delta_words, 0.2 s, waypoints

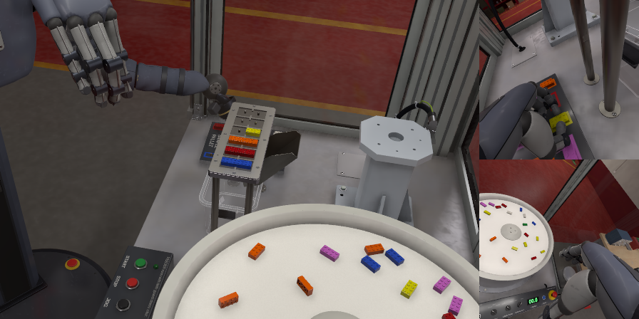R -154 341 587, 0 100 0, 68 0 -73, 96, tips 15 -12 123, 21 106 124, 4 106 125, -13 107 122, -28 104 102. L 67 986 1237, -6 97 -24, -99 -2 16, 5, tips 19 -32 106, 19 -59 107, 7 -45 63, -10 -43 56, -22 -42 51. Base. Camera 1721, 4 62 78, 100 -6 0

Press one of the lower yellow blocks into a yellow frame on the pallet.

R right 1 L down 1 tipaway 0 open 6t500505501i500495500m500500500r500500500l501500500 B500500500
